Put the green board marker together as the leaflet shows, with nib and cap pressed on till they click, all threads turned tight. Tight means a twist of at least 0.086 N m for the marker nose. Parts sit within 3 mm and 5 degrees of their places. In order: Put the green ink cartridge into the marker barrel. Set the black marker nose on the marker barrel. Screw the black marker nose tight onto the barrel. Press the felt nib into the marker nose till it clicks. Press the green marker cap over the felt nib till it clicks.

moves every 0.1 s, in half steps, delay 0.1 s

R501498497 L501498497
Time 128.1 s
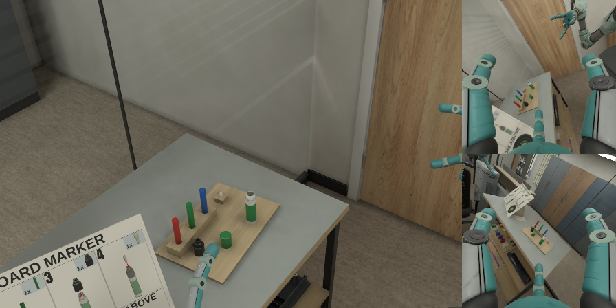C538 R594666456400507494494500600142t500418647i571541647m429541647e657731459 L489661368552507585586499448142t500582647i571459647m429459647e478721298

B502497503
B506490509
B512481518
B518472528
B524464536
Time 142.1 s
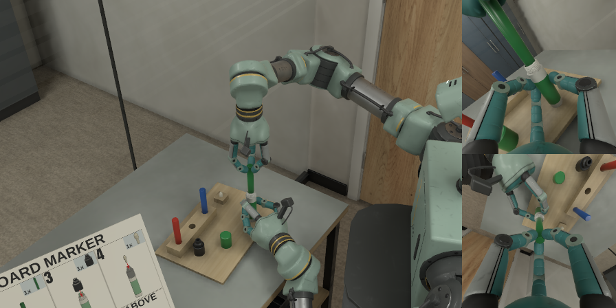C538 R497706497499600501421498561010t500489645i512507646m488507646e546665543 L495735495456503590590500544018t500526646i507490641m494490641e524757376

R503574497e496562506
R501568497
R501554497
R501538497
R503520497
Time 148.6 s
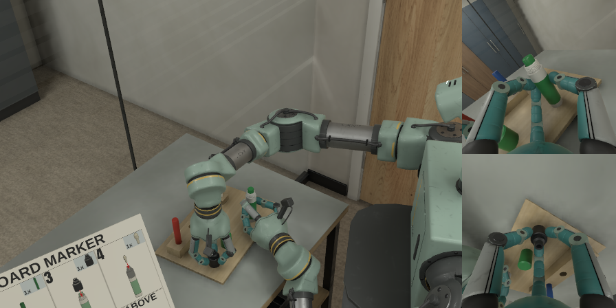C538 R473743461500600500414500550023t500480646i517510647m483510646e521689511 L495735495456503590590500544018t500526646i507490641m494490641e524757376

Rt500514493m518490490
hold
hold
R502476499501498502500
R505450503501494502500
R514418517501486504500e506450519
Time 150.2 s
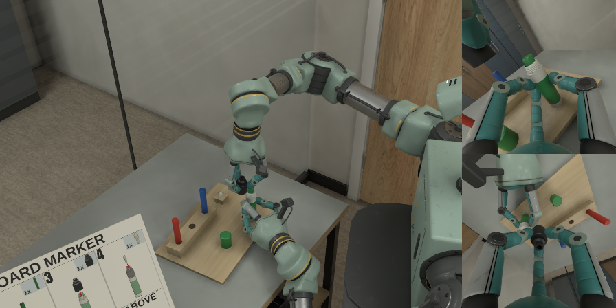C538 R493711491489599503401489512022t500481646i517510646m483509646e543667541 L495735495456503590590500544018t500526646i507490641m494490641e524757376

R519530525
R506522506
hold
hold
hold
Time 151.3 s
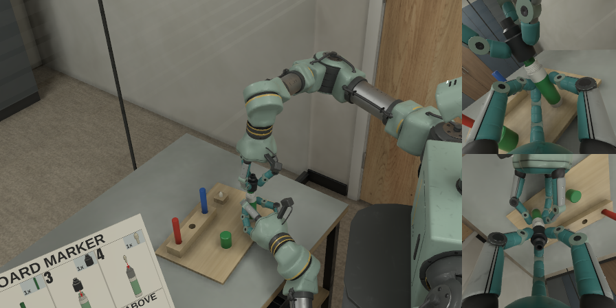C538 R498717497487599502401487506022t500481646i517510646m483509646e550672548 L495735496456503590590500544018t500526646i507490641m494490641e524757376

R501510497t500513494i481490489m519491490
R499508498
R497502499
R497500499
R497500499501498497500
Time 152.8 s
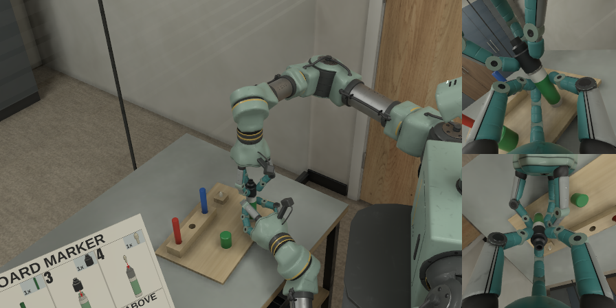C538 R497721497499600499400499506022t500481646i517510646m483510646e547673546 L495735495456503590590500544018t500526646i507490641m494490641e524757376

R501500497500596500500e492524496
R501500497500616500500
R501500497500630500500
R501500497500634500500i480491489e487538492
R501502497500636500500
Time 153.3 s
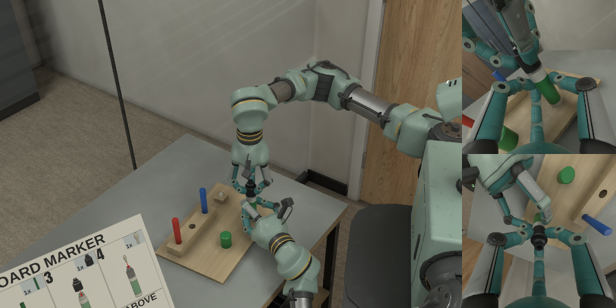C538 R497721497499600500426499568022t500481646i517509646m484510646e546677545 L495735496456503590590500544018t500526646i507490641m494490641e524757376

R501502497500636500500e492526494
R502502499500636500500e495506497
R502502499500634500500e497500499
R502502499500634500500e497500499
R502502499500636500500e497504499
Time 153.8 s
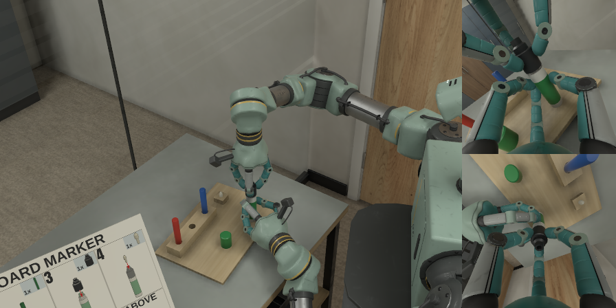C538 R496721497499600501520499598022t500481646i517510646m484510646e545681544 L495735496456503590590500544018t500526646i507490641m494490641e524757376

R502502499500636500500e498504501
R502502499500632500500
R502500499500618500500e497504499
R502502499500600500500t500510496i485493492m514493493
R502500499500566500500t500503499i495498498m505498498
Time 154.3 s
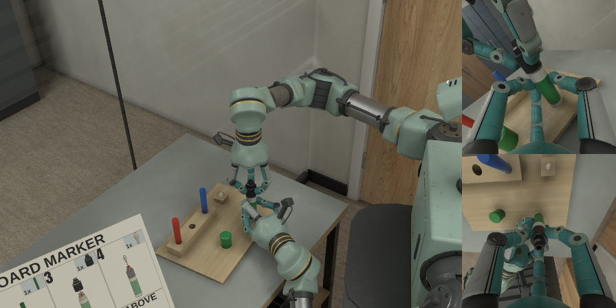C538 R496721497500600501596500530022t500481646i516510646m483510646e545682544 L495735496456503590590500544018t500526646i507490641m494490641e524757376

R502502499500530500500t500499500i501500500m499500500
R501500497500482500500t500498500i502501500m498501500
R501500497500442500500t500497500i503502500m498501500
R501500497500404500500t500497500m498502500
R501498497500382500500
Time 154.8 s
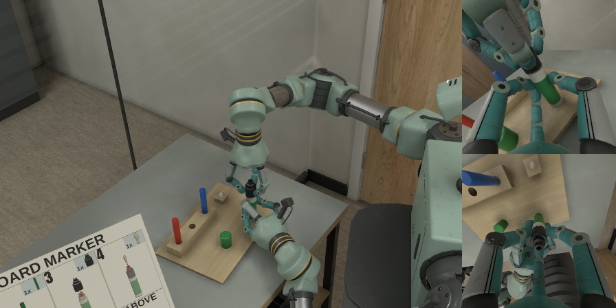C538 R496722497500600500595499530028t500478646i519511646m481511646e545680544 L495735496456503590590500544018t500526646i507490641m494490641e524757376

R501496497500370500500i502501500m498501500
R501496497500366500500t500499500m498501500
R501496497498364501500t500498500e505478503
R502496499498364501500
R502496499500364500500i501500500
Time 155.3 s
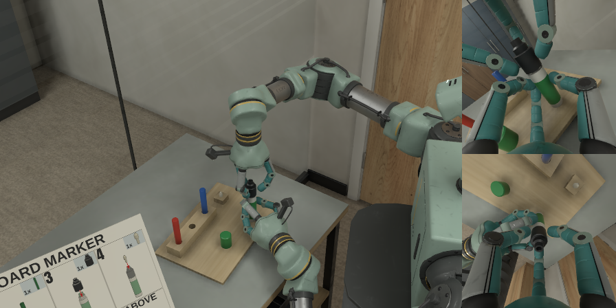C538 R496722497500600501536499593033t500476646i521512646m479512646e546674545 L495735496456503590590500544018t500526646i507490641m494490641e524756376

R501498497500366500500
R501498497500366500500
R501498497500366500500
R502496499500366500500
R503496497502368499500t500503500i497499500m503498500e501484497
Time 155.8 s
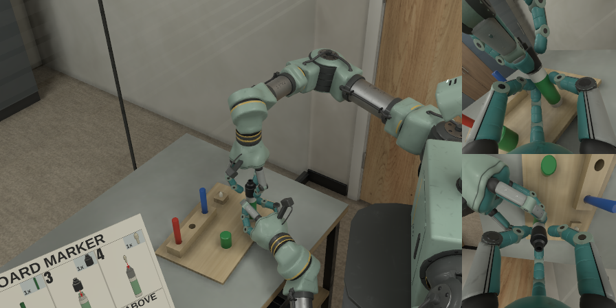C538 R496722498500600500431500572035t500474646i522512646m478513646e548667545 L495735496456503590590500544018t500526646i507490641m494490641e525756376

R501496497502380499500t500504500i496498500
R501498497500400500500m503498500
R501498497500438500500t500504500i496498500m503498500
R501498497500470500500t500504500i496498500m503498500
Ri501500500m503498500
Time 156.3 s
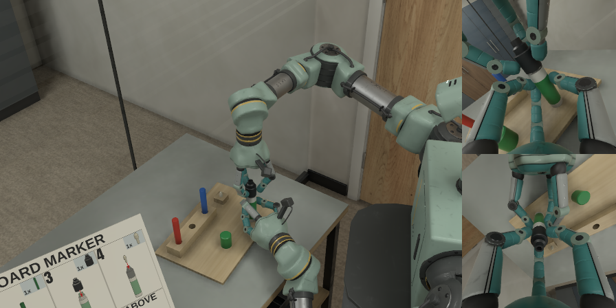C538 R497722498500600500400500508027t500478646i519511646m481511646e548664545 L495735496456503590590500544018t500526646i507490641m494490641e524757376

Rt500502500i497497499m503499499
Rt500507497i490493495m510495495
Rt500510495i486491493m513493493
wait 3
R501496497
hold
hold
R501496497500530500500
R501496497500562500500
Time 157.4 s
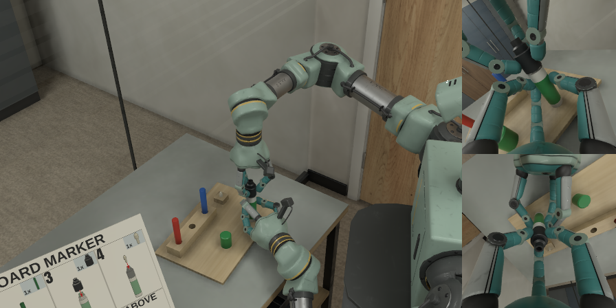C538 R496722497500600500400500505023t500481646i517510646m483509646e548664545 L495735496456503590590500544018t500526646i507490641m494490641e524757376

R501496497500596500500
R501496497501618502500
R501496497501630502500i487492493m512493494
R501496497500634500500t500511495i485491492m514492493
R501496497500634500500t500513494i483490490m516491491
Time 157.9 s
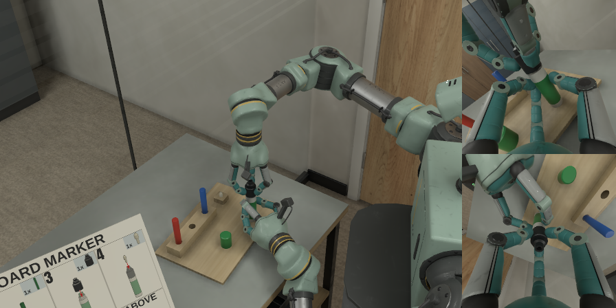C538 R496722497500600501433499574023t500480646i517510646m483510646e547668545 L495735496456503590590500544018t500526646i507490641m494490641e524757376

R501496497500634500500i482489490m517490491e494532500
R501496497500634500500
R501496497498634501500
R501496497500634500500
R501496497500634500500
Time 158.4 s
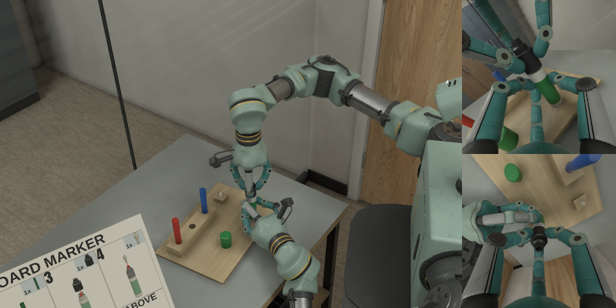C538 R496722497500600500519500598023t500480646i517510646m484509646e546673545 L495735496456503590590500544018t500526646i507490641m494490641e524757376

R501496497500634500500e492534496
R501496497500632500500
R501496497500618500500
R501496497500598500500t500511495i487492493m512493493
R501496496500564500500t500504498i495497498m504497498
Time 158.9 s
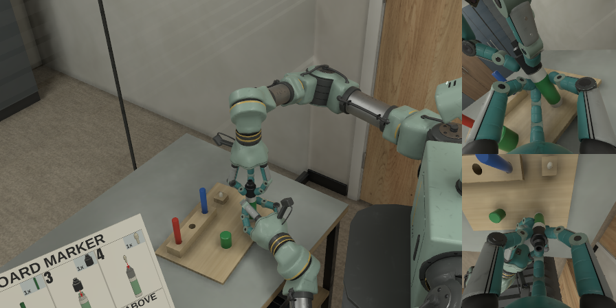C538 R496722498500600499593500537023t500480646i517510646m484509646e545680545 L495735496456503590590500544018t500526646i507490641m494490641e524757376

R501496497500528500500t500499500i501500500m499500500
R501496497502482499500t500498500i502501500m498501500
R501496497502442499500t500497500i502501500m497501500
R501498497503404501500t500497500i502501500m498501500e500482500
R501498497500382500500
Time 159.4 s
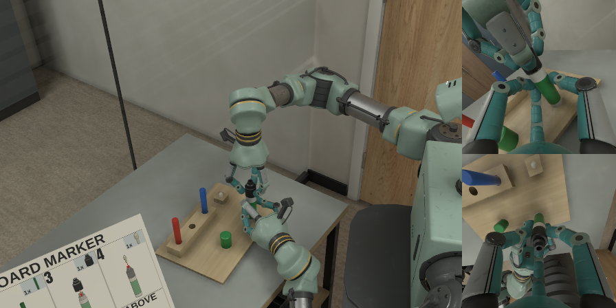C538 R496722497500600500597500524028t500478646i519511646m481510646e545680545 L495735496456503590590500544018t500526646i507490641m494490641e524757377

R503498497500368500500m499501500
R502498499500366500500t500499500i502501500m499501500
R501496497500364500500t500499500m498501500
R501496497500364500500e502478499
R501496497500364500500t500499500m499501500
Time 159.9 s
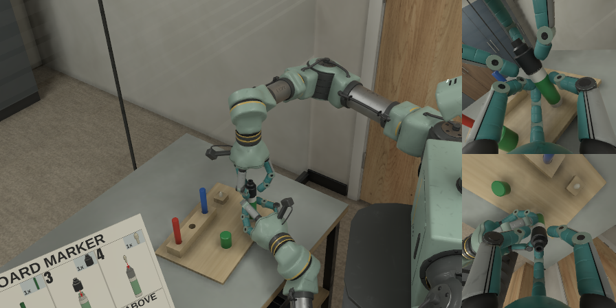C538 R496722497500600500535500594033t500475646i521512647m479512646e546674545 L495735496456503590590500544018t500526646i507490641m494490641e525756376

R501498497500366500500
R502498499500366500500
R501498497500366500500
R501496497501364502500
R501496497501368502500t500503500i496498500m503498500
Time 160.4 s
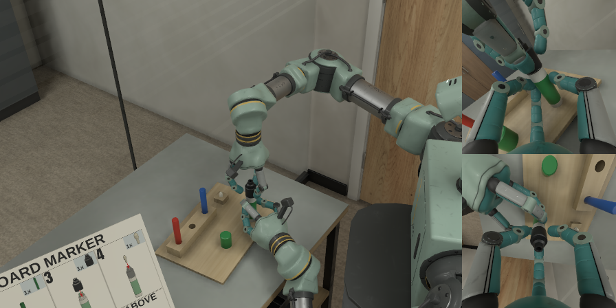C538 R496722497500600500430500572035t500474646i522513647m478513646e547667545 L495735496456503590590500544018t500526646i507490641m494490641e525756376

R501496497502382499500t500504500
R502498499502402499500i496498500m503498500
R501498497500436500500t500504500i496497500m504498500
Rt500504500i496497500
Rt500502500i500499500m501500500
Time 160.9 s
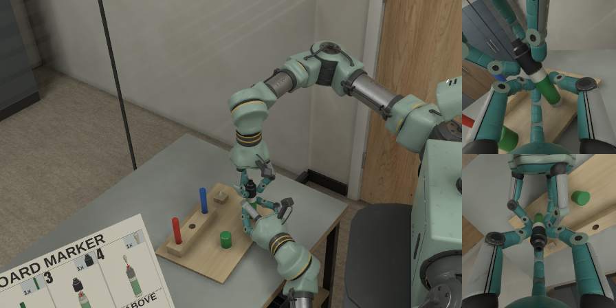C538 R496722497499600500400499504026t500479646i518511647m481510646e548663545 L495735496456503590590500544018t500526646i507490641m494490641e525756376

Rt500505498i493496496m507496497
Rt500510495i486492492m514492493
R501498497500506500500t500514493i481489488m519489489
R501496497500530500500i482489489e496514499
R501496497500560500500
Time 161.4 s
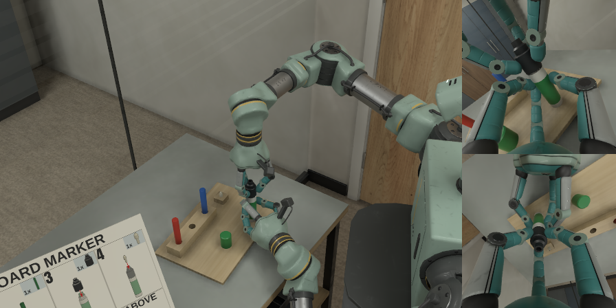C538 R496722497499600500400499508023t500481646i516509646m483509646e548664545 L495735496456503590590500544018t500526646i507490641m494490641e525756376

R501496497500594500500i482490490m518491490
R501496497500616500500 L501498497
R501496497500628500500
R501496497500634500500
R501496497500634500500
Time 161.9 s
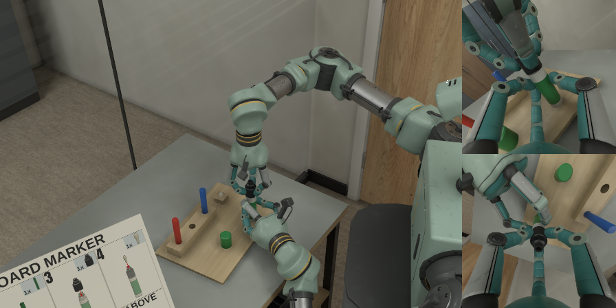C538 R496722497500600500432500573023t500481646i516509646m483510646e547667545 L495735496456503590590500544018t500526646i507490641m494490641e524757376

R501496497500634500500e494530500
R501496497500634500500
R501496497500634500500
R501496497500634500500
R501496497500634500500e490534495
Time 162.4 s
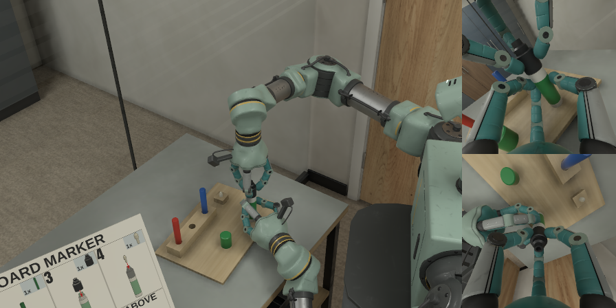C538 R496722497500600500537500593023t500481646i516509646m483510646e546674545 L495735495456503590590500544018t500526646i507490641m494490641e524757376

R501496497500634500500
R503496497500632500500
R503496497500618500500
R501496497500598500500t500510495i486493493m513492493
R501496497500564500500t500503499i495498498m505497498
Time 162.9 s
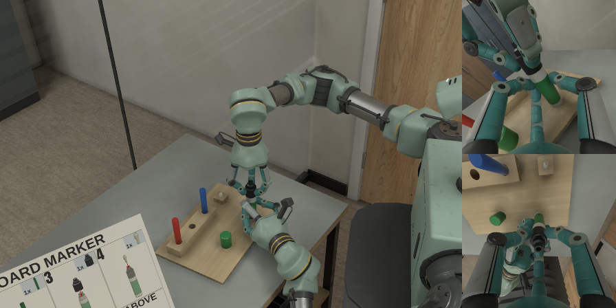C538 R496723497500600499597500525023t500481646i517509646m483510646e545681545 L495735495456503590590500544018t500526646i507490641m494490641e525756376

R501496497500528500500t500499500i501500500m499500500
R501496497501482502500t500498500i502501500m498501500
R501496497501442502500t500497500i502501500m497502500
R501496497502406499500t500497500i502501500e500484500
R501498497502382499500t500498500
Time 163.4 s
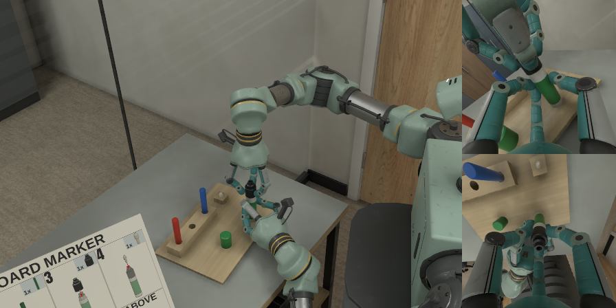C538 R496722497499600499592501540030t500477646i519511646m480512646e546679545 L495735495456503590590500544018t500526646i507490641m494490641e525756376

R501498497502370499500i502501500
R501498497500366500500t500499500i502501500m499501500
R501496497500364500500t500498500i502501500
R501496497500364500500i501501500m499501500
R502498499500364500500
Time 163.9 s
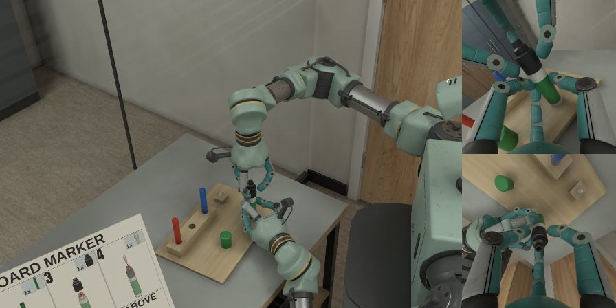C538 R496722497500600500524500597034t500475646i522512646m479513646e546674545 L495735495456503590590500544018t500526646i507490641m494490641e525756376

R502498499500364500500e501480497
R502498499500366500500
R501496497501366502500m499500500
R501496497501366502500
R501496497502368499500t500503500i497498500m503498500
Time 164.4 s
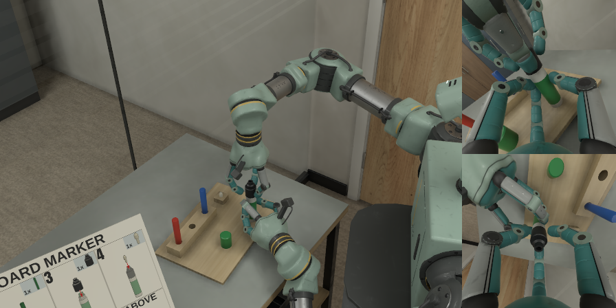C538 R496722497500600500429500571035t500474646i522512646m478513646e547668545 L495735495456503590590500544018t500526646i507490641m494490641e524757376

R501498497502380499500t500504500i496498500
R501496497502400499500i496498500
R501498497500438500500t500504500i496498500m504498500
R501498497500470500500t500504500i496498500m504498500
R501498497t500499500i496497500
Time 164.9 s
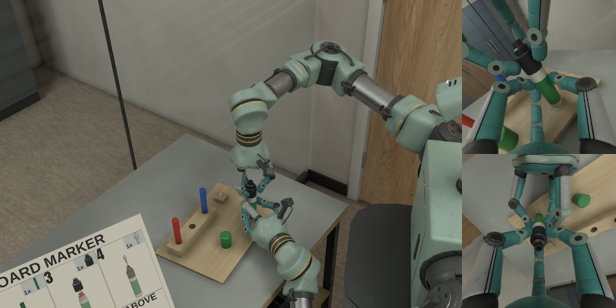C538 R496722497499600500400499502026t500479646i517511647m482511647e548663545 L495735495456503590590500544018t500526646i507490641m494490641e524757376

Rt500502499i496497498m503498498
Rt500508496i489493494m510494495
R501498497500506500500t500515494i483490490m517491491
R501498497500530500500t500515493i482489489m518490490
R501496497500560500500
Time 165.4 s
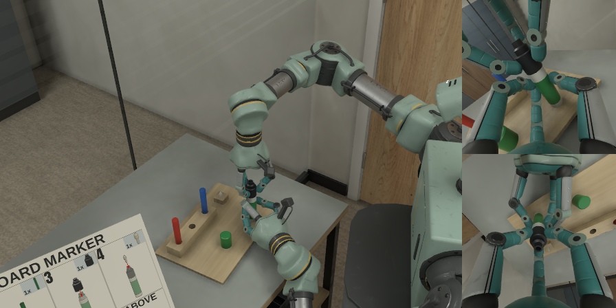C538 R496722497499600500400499504023t500480646i516509646m483510646e548663545 L495735496456503590590500544018t500526646i507490641m494490641e524757376

R501496497500594500500e494522500
R501496497500616500500
R502498499500630500500
R502496499500634500500
R501496497500634500500
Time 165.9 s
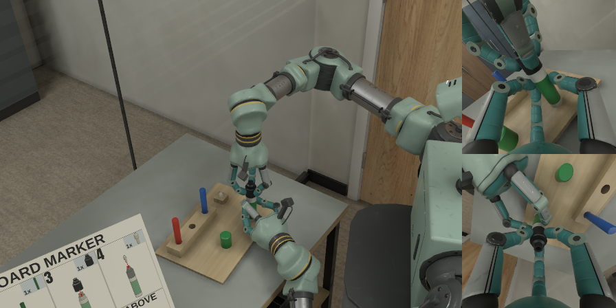C538 R496723497500600500439500579022t500480646i516509646m484510646e547668545 L495735496456503590590500544018t500526646i507490641m494490641e524757376

R501496497500634500500
R501498497500634500500e494532500
R503496497500634500500i482491490m516488490
R503496497501634502500
R501496497501634502500
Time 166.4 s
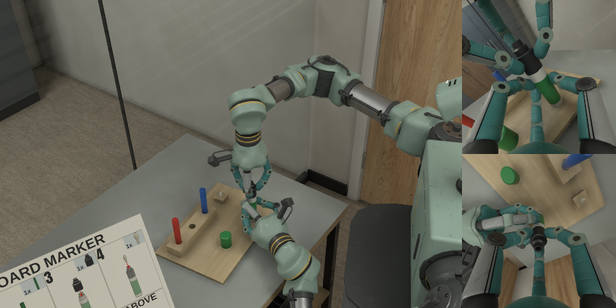C538 R496723497500600500536500593022t500480646i516509646m483510646e546674545 L495735495456503590590500544018t500526646i507490641m494490641e524757376

R501496497500634500500e492534496
R501496496500632500500
R501496496500618500500
R501496497500598500500t500510496i487492493m512491493
R501496497500564500500t500504499i495497498m504497498
